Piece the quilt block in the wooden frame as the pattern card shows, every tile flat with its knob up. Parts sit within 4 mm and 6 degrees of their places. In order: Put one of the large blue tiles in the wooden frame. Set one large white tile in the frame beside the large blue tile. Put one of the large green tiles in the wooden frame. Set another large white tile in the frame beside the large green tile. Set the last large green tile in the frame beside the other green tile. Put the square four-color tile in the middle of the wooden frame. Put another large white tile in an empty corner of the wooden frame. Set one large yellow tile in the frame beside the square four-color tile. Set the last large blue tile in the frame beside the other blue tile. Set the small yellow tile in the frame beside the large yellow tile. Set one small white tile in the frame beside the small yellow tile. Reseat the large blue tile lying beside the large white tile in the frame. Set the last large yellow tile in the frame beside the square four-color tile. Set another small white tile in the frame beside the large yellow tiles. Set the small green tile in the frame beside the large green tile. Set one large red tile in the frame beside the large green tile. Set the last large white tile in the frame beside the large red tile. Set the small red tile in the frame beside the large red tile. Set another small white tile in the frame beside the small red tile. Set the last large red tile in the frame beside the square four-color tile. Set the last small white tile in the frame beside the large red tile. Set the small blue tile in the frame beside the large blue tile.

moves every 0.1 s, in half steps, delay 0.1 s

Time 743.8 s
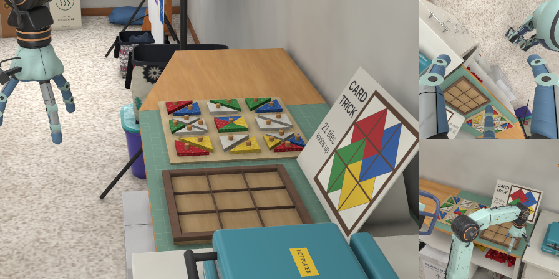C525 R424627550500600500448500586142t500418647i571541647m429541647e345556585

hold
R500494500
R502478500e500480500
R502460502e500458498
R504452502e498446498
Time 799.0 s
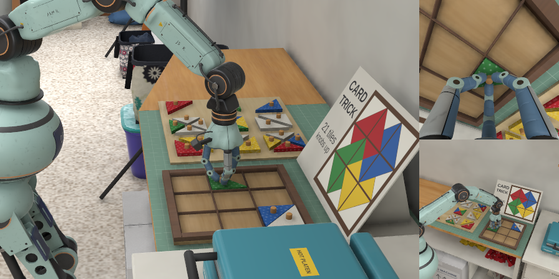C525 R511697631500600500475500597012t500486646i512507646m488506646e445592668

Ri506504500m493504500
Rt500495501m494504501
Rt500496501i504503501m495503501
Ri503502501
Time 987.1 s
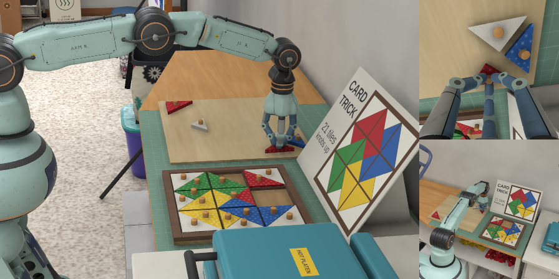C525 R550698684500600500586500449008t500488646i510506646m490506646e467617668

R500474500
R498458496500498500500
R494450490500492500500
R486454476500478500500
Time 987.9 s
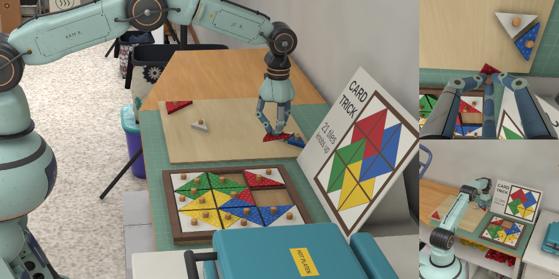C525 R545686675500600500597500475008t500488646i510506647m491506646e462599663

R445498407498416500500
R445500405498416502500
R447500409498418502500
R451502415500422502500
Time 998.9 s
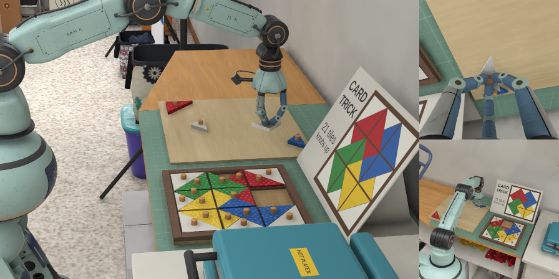C525 R541686691501600500557499582008t500489646i511506646m490506646e460597671

R434498383
R432498383
R435500387
R441504395
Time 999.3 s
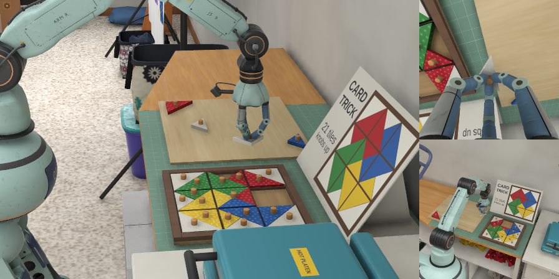C525 R527685666501600501557499582008t500489646i511506646m490506646e452578659

R447508405498502504500
R461512428
R473518450498500502500
R484524470
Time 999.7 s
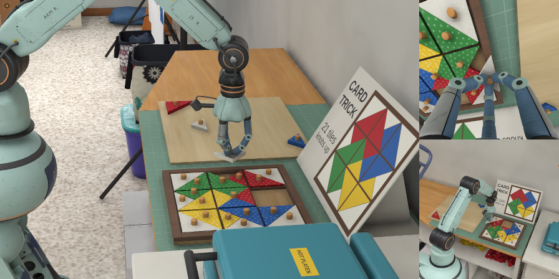C525 R515687646500600501558500581008t500489646i511506646m490506646e447571649

R492526486
R498520496
R500512500
R500506500
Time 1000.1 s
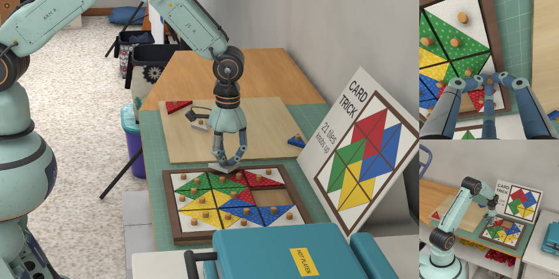C525 R513692642500600500558500581008t500489646i511506646m490506646e448573647

R500504500
hold
hold
hold
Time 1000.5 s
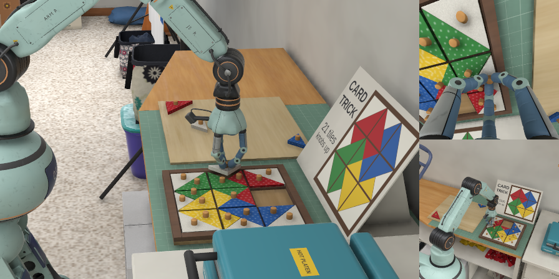C525 R513693642500600500558500581008t500489646i511506646m490506646e448573647

R500504500
R500510500500502500500
R500512500
R500512500m519491488
R500512500
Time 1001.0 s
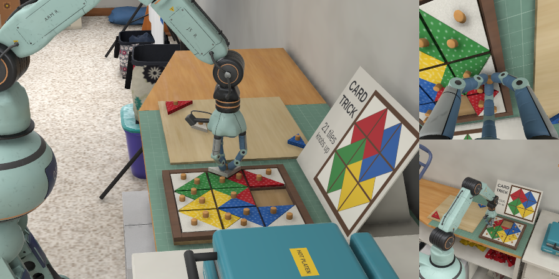C525 R513694642500600500559500581008t500489646i511506646m490506646e449574647

R500512500
R500512500
R500510500
hold
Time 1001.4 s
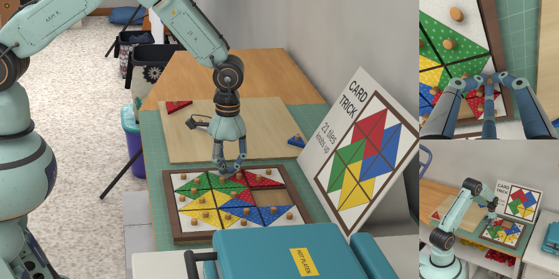C525 R513697642500600500559500581008t500489646i511506646m490506646e450575647

hold
Rt500507497i490495495m510495495
R500500500t500499500i499500500m501500500
Rt500498500i502501500m498501500
R500498502t500496500i504502500m496502500
R500490500t500494500i505503500m494503500
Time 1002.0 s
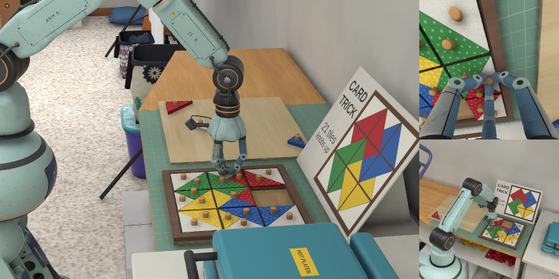C525 R513697642500600500559500581012t500487646i513507647m488507647e450576647

R500480500t500494500i505503500m494503500
R498468504t500496500i502502500m496502500
R496462512m499501500
R490464532
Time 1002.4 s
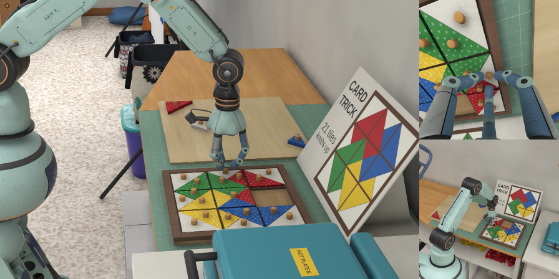C525 R513692643500600500559500581023t500481646i517510647m483510647e448573648

R483476556
R475486582500500500500
R467496602
R462500617
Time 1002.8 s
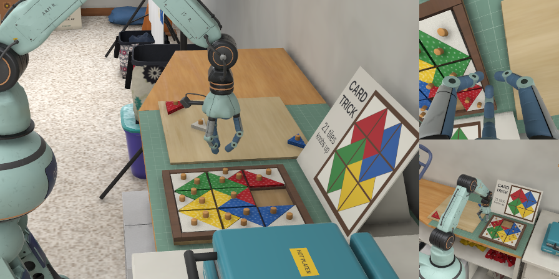C525 R509687657500600499559500581023t500481646i517510647m483510647e444568653

R462500621
R460500623
R460500621
R462500621502500500500
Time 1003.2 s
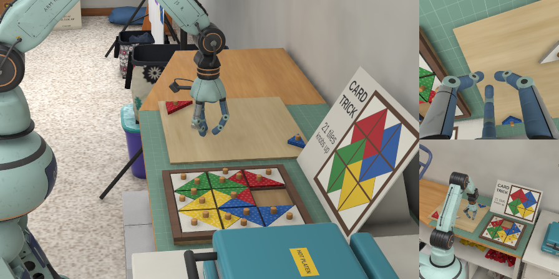C525 R500687683500600499559501581023t500481646i517510647m483510647e440566665

R462500625
R460500625
R460500623
R462502621
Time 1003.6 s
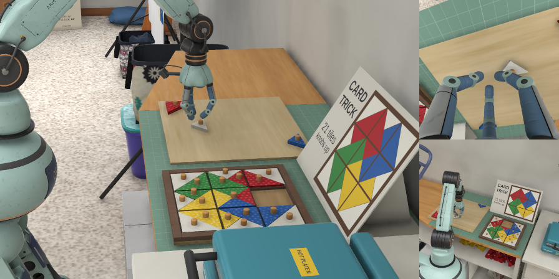C525 R491687710500600499559501581023t500481646i517510647m483510647e436566678

R462502621
R462500621
R462500621
R465502608
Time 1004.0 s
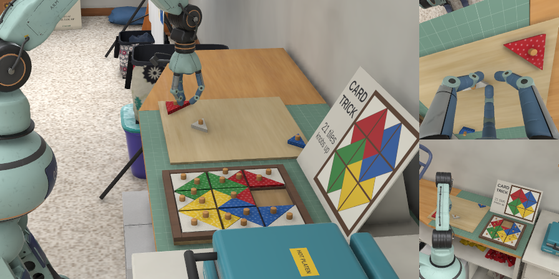C525 R483687737500600499559501581023t500481646i517510647m483510647e432570691

R469502596
R475504576
R481506554
R490506532
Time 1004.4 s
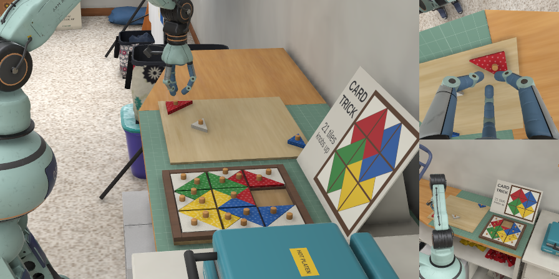C525 R477688756500600499559501581023t500481646i517510647m483510647e430576702

R496506514
R498508504
R500508500
R500508500
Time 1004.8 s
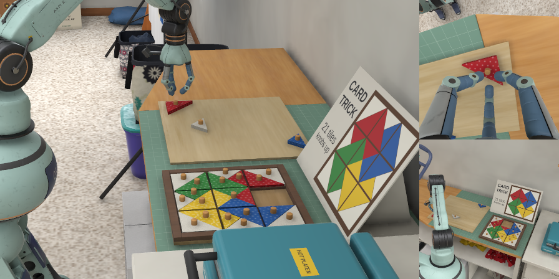C525 R476690759500600500559500581023t500481646i517510647m483510647e429578705

hold
R500502500
hold
hold
R500508496
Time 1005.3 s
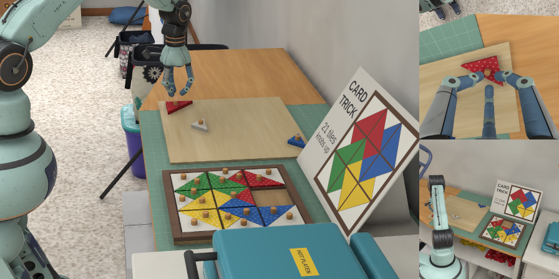C525 R476691759500600500559500581023t500481646i517510647m483510647e430579705

R500518492
R500528494
R500530496
R500526498
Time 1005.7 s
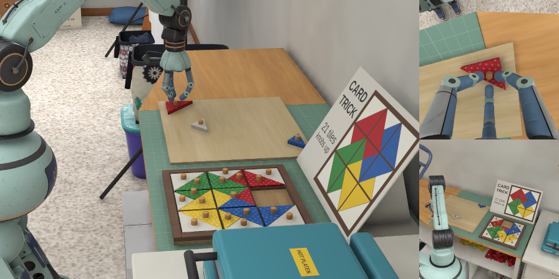C525 R476695758500600500559500581023t500481646i517510647m483510647e431580705

R500518500t500505500i496497500m504497500
R500508500
Ri495497500m505497500
Rt500505500i495497500m505497500
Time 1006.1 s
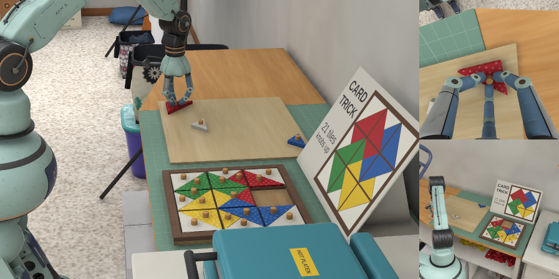C525 R476698758500600500559500581016t500485646i514508647m486508647e432582706

Rt500505500i495498500m505497500
Ri499500500m503499500
Rt500502498i495497497m505497497
Rt500508495i488493492m512493492
Rt500513492i481489487m518489487
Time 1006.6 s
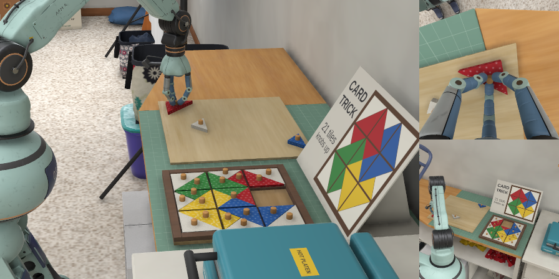C525 R476698758500600500559500581011t500488647i512507647m489507648e431582706

Rt500514492i480489487m519489487
R500498500i481490488m518490488
R500486500
R500472500
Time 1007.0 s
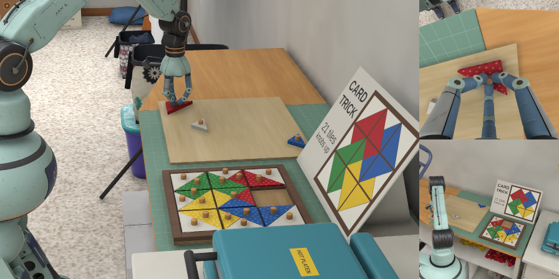C525 R476698758500600500559500581008t500488646i511506646m490505646e431582706

R502458496
R506452488
R514456470
R523466446
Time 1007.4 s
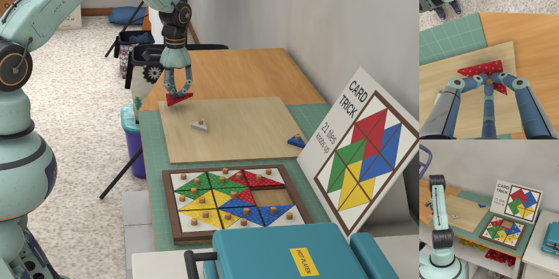C525 R476690757500600500559500581008t500489646i511506646m490505646e430577703

R535482420
R545494399
R549500387
R550500383
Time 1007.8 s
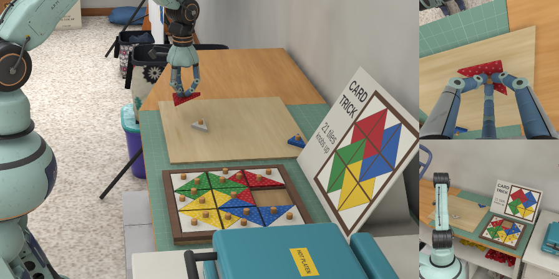C525 R483685740500600500559500581008t500489646i511506646m490505646e432571694

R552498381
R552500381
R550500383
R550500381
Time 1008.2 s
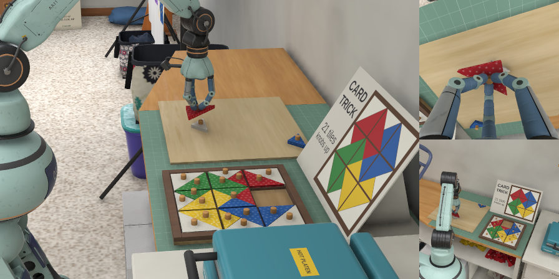C525 R494685714500600501559500581008t500489646i511506646m490505646e436568681

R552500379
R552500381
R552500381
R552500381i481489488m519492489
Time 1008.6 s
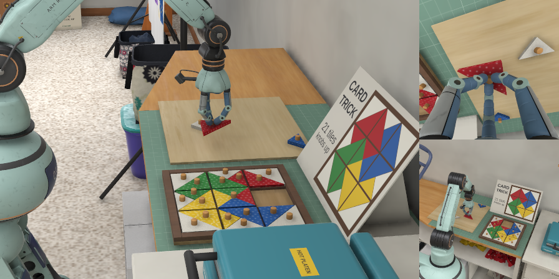C525 R506685688500600501559500581008t500489645i511506646m490505646e441568669

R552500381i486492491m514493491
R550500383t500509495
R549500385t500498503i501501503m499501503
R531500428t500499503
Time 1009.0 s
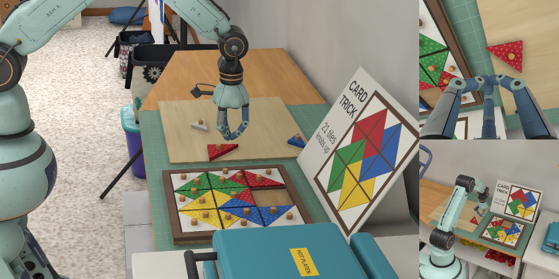C525 R517685662500600501559500581000t500493643i506503643m494503643e447572657

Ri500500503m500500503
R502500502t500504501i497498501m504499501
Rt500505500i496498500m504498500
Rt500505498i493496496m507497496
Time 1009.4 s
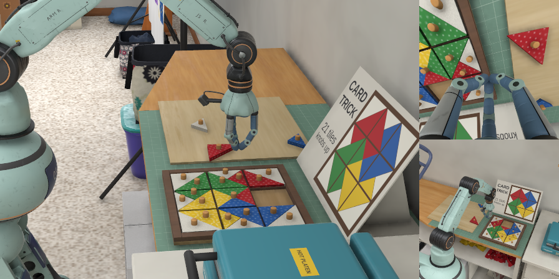C525 R521685653500600500559500581001t500491647i507504647m493504647e449574653

Rt500505497i493496496m507496496
R500500500t500502498i496497497m505497497
R500498500t500496499i503502499m497502499
Rt500490499i509505499m491505499
